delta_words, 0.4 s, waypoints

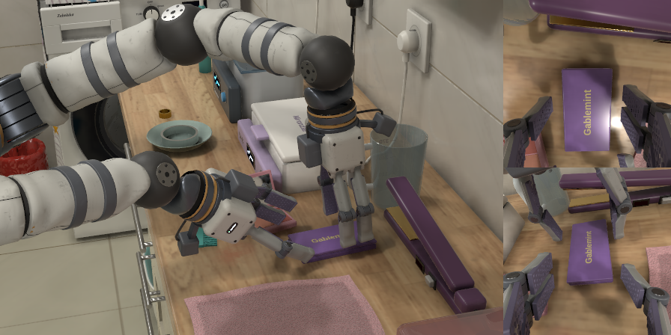R 35 599 964, 73 57 38, 31 23 -92, 76. L 108 600 994, 11 99 1, 32 -2 -95, 76. Camera 641, -1 46 89, 100 3 0

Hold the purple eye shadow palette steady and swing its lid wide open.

R right 10 down 14 away 3 tipaway 0 L left 1 down 14 tipaway 0
